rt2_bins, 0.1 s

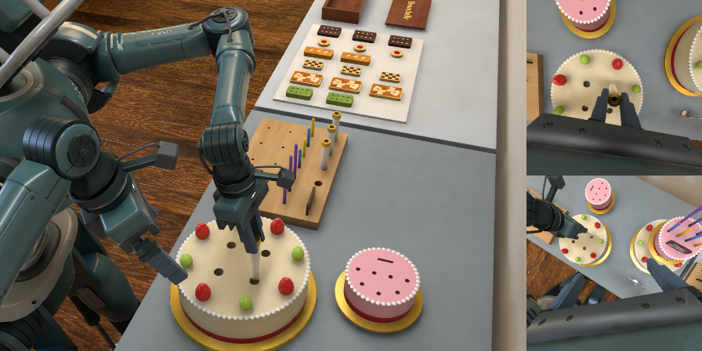R 327 -236 1250, 36 21 -91, 51 -86 0, 110. L 429 -44 1053, 22 -8 -97, -31 -95 0, 21. Base. Camera 504 -745 1822, -6 75 -66, 100 9 0

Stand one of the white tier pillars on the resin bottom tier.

0 128 128 128 128 128 128 0 128 128 127 129 129 128 218 128 128 128
